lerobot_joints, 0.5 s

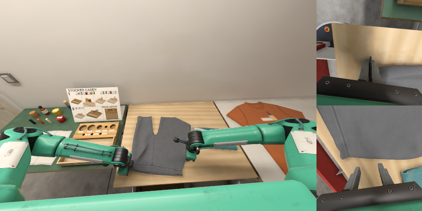R joints 63 51 -106 126 -127 73 9, 363 -203 247, -1 0 -100, 96 -27 -1, 44. L joints 63 42 -119 120 44 -64 -1, 334 171 177, 1 -1 -100, 99 -10 1, 4. Torso joints 796. Base. Camera 135 -6 939, 70 -4 -71, -6 -100 0
{"right_j1.pos": 62.8, "right_j2.pos": 50.8, "right_j3.pos": -105.5, "right_j4.pos": 126.0, "right_j5.pos": -126.8, "right_j6.pos": 72.6, "right_j7.pos": 9.0, "right_grip.pos": 40, "left_j1.pos": 63.1, "left_j2.pos": 41.6, "left_j3.pos": -118.6, "left_j4.pos": 120.3, "left_j5.pos": 44.3, "left_j6.pos": -64.4, "left_j7.pos": -0.9, "left_grip.pos": 4, "t1.pos": 795.8, "forward.pos": 0.0, "left.pos": 0.0, "turn_left.pos": 0.0}

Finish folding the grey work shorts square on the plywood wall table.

{"right_j1.pos": 65.6, "right_j2.pos": 50.1, "right_j3.pos": -100.7, "right_j4.pos": 111.5, "right_j5.pos": -116.9, "right_j6.pos": 69.4, "right_j7.pos": 1.8, "right_grip.pos": 40, "left_j1.pos": 63.1, "left_j2.pos": 41.6, "left_j3.pos": -118.6, "left_j4.pos": 120.3, "left_j5.pos": 44.2, "left_j6.pos": -64.3, "left_j7.pos": -0.8, "left_grip.pos": 4, "t1.pos": 796.2, "forward.pos": 0.0, "left.pos": 0.1, "turn_left.pos": 0.0}
